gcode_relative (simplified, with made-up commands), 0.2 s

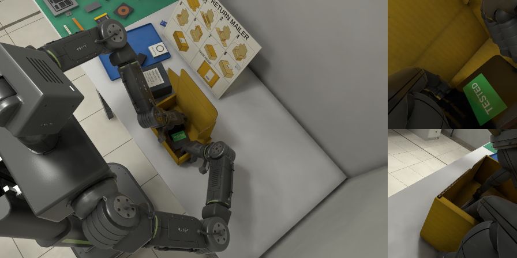R 396 -117 775, -28 -3 -96, -12 99 0, 18, tips 13 24 105, 17 54 106, 3 54 105, -11 55 102, -23 56 92. L 437 14 773, 1 0 -100, -99 17 -1, 70, tips 13 2 105, 18 -80 106, 4 -81 105, -11 -82 102, -23 -78 90. Base. Camera 121 -323 1934, 30 23 -93, 79 -60 11

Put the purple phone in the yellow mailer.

T1 G91 G1 X0.0 Y0.0 Z0.0 A0.0 B0.0 C0.0 S17.3
T2 G91 G1 X0.0 Y0.0 Z0.0 A0.0 B0.0 C0.0 S56.5
T2 M100 (thumb) 0.9 8.8 -1.2
T2 M100 (index) -0.9 -7.9 -1.0
T2 M100 (ring) -0.1 -4.9 -1.0
